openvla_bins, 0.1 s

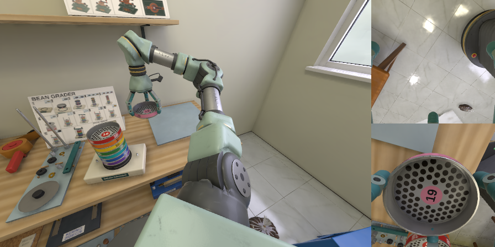R -179 -70 563, 0 80 60, 16 59 -79, 113, tips 0 -68 148, 55 31 147, -55 31 147. L -421 560 -187, 0 81 59, 4 -59 81, 142, tips 0 82 147, 71 -41 147, -71 -41 147. Base. Head -70 37. Camera 553, 0 -80 -60

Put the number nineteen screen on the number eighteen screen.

110 135 117 128 128 128 177 128 128 128 128 128 128 128 128 128 128 128 128 128 128 128 255 128 128 128 128 128 128 128 128 128 128 128 128 128 128
